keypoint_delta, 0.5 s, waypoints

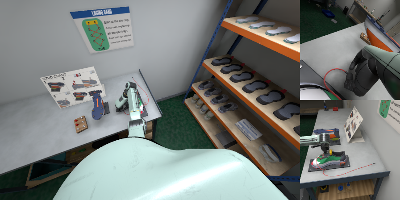R -245 806 470, 0 100 0, -87 0 -50, 3, tips 22 40 129, 24 73 130, 8 52 89, -13 48 80. Base. Camera 822, 0 81 59, 100 0 0

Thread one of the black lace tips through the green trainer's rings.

R503521492497501498505501502t500502499i500499500m500500499r500500499 B500500500
